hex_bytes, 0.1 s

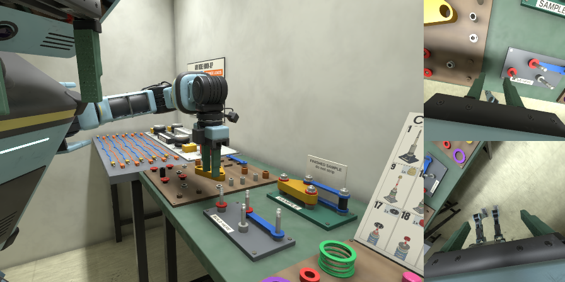R -139 7 226, 0 100 0, -10 0 -100, 110. L -4 221 643, 1 100 0, 47 0 -88, 40. Base. Camera 317, 0 22 98, 100 1 0

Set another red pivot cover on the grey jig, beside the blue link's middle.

8008008008008008000007F56DA800800800800A2B800800800
